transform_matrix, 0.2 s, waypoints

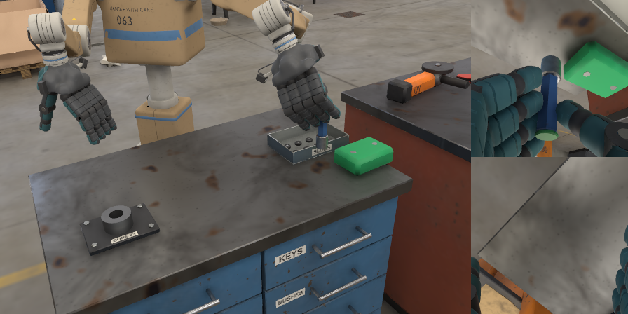R 619 54 1026, 0 0 -100, 0 100 0, 156, tips 0 -96 181, 43 93 184, 14 93 184, -14 93 184, -43 93 184. L 492 709 1062, 13 49 -86, -99 16 -6, 12, tips 0 20 179, 43 -18 183, 14 -18 183, -14 -18 183, -43 -18 183. Camera 1519 835 1514, -82 -29 -49, -30 95 -6
right matrix: -1.000 0.002 -0.003 0.619 0.002 1.000 -0.002 0.054 0.003 -0.002 -1.000 1.026; gripper: 0.156; thumb: 0.000 -0.096 0.181; index: 0.043 0.093 0.184; middle: 0.014 0.093 0.184; ring: -0.014 0.093 0.184; little: -0.043 0.093 0.184
left matrix: -0.108 -0.985 0.132 0.492 -0.856 0.160 0.492 0.709 -0.506 -0.060 -0.860 1.062; gripper: 0.012; thumb: 0.000 0.020 0.179; index: 0.043 -0.018 0.183; middle: 0.014 -0.018 0.183; ring: -0.014 -0.018 0.183; little: -0.043 -0.018 0.183

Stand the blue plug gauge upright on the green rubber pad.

left matrix: -0.012 -0.997 0.074 0.461 -0.863 0.048 0.503 0.748 -0.505 -0.058 -0.861 1.061; gripper: 0.000; thumb: 0.000 0.008 0.175; index: 0.043 -0.013 0.181; middle: 0.014 -0.012 0.181; ring: -0.014 -0.012 0.181; little: -0.043 -0.013 0.181
